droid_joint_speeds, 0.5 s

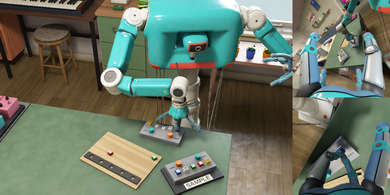R joints 56 28 -59 101 62 -99 98, 404 -88 60, 0 0 -100, 92 -39 0, 0, tips 0 -3 122, 94 0 110, 0 4 123, -95 0 109. L joints 14 42 22 115 -61 88 -130, 369 284 322, 15 -97 -21, -99 -16 3, 126, tips 0 73 123, 73 0 123, 0 -73 123, -73 0 123. Torso joints 465. Base. Camera 1543 -213 1125, -79 -1 -62, 1 100 -2

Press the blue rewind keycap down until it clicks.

[-0.04, -0.01, -0.04, -0.04, -0.05, 0.06, -0.03, 1.00, 0.000, 0.017, -0.027, -0.016, 0.000, 0.012, 0.000, -0.017, -0.040, 0.016, 0.000, 0.011, 0.01, 0.00, -0.01, -0.01, 0.00, 0.00, 0.00, 0.00, 0.000, 0.000, 0.000, 0.000, 0.000, 0.000, 0.000, 0.000, 0.000, 0.000, 0.000, 0.000, -0.001, 0.000, 0.000, 0.000]
